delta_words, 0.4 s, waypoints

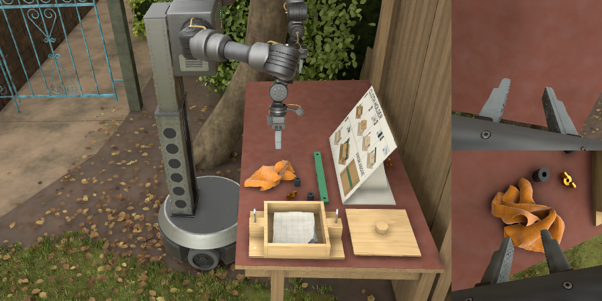R 150 1038 1432, -3 94 -35, -6 -35 -93, 39. L 279 996 1977, -1 100 0, -100 -1 7, 45. Base. Camera 1968, -3 59 80, 100 5 0

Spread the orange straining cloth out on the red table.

R right 1 down 32 near 5 tipnear 16 tipleft 1 close 2 L right 0 B500500500
